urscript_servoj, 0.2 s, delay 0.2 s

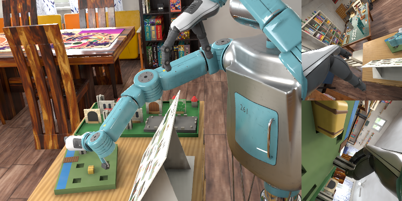R joints 85 18 -106 49 24 -100 40, 613 -401 77, -38 -86 -33, 91 -41 2, 19, tips 14 29 124, 21 62 125, 4 65 125. L joints 132 24 -64 94 88 -115 69, 433 99 475, 0 0 -100, -100 0 0, 96, tips 15 12 123, 21 -106 124, 4 -106 125. Torso joints 279. Base. Camera 859 812 734, -38 -84 -40, -89 44 -8
servoj([1.4879, 0.3149, -1.8434, 0.8593, 0.4182, -1.7451, 0.7035]) # right
rq_move(203) # right
set_thumb([0.014, 0.029, 0.124]) # right
set_index([0.021, 0.062, 0.125]) # right
set_middle([0.004, 0.065, 0.125]) # right
servoj([2.3008, 0.4159, -1.1098, 1.6403, 1.5388, -2.0094, 1.2031]) # left
rq_move(0) # left
set_thumb([0.015, 0.012, 0.123]) # left
set_index([0.021, -0.106, 0.124]) # left
set_middle([0.004, -0.106, 0.125]) # left
set_torso([0.279])
set_base([0.000, 0.000, 0.0000])

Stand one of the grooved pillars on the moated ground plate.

servoj([1.4906, 0.3223, -1.8414, 0.8742, 0.4211, -1.7509, 0.7039]) # right
rq_move(191) # right
set_thumb([0.014, 0.027, 0.124]) # right
set_index([0.021, 0.065, 0.125]) # right
set_middle([0.004, 0.067, 0.125]) # right
servoj([2.3015, 0.4157, -1.1096, 1.6395, 1.5390, -2.0098, 1.2027]) # left
set_base([0.000, 0.000, -0.0002])
